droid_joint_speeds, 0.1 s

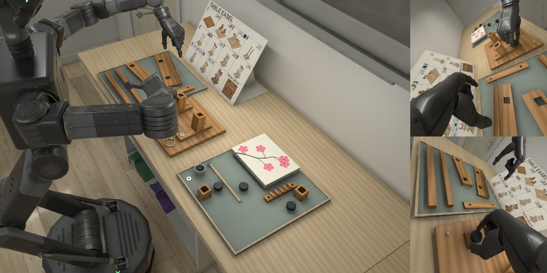R joints 96 19 -111 108 62 -39 42, 399 71 926, 1 0 -100, 47 88 0, 21, tips 17 22 124, 15 70 125, 7 45 70, -10 41 62, -22 41 56. L joints 68 62 -56 83 103 -74 -45, 504 343 1013, 0 0 -100, -50 87 0, 56, tips 15 2 124, 15 -95 125, 6 -44 74, -10 -40 66, -22 -39 60. Torso joints 328. Base. Camera 237 -1059 1887, 20 68 -70, 96 -28 0

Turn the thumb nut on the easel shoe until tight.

[0.00, 0.00, 0.00, 0.00, 0.00, 0.00, 0.00, 0.83, -0.065, 0.035, 0.000, 0.062, -0.030, -0.001, 0.000, 0.000, 0.000, 0.000, 0.000, 0.000, 0.000, 0.000, 0.000, 0.00, 0.00, 0.00, 0.00, 0.00, 0.00, 0.00, 0.42, 0.000, 0.000, 0.000, 0.000, 0.000, 0.000, 0.000, 0.000, 0.000, 0.000, 0.000, 0.000, 0.000, 0.000, 0.000, 0.000, 0.000, 0.000, 0.00]
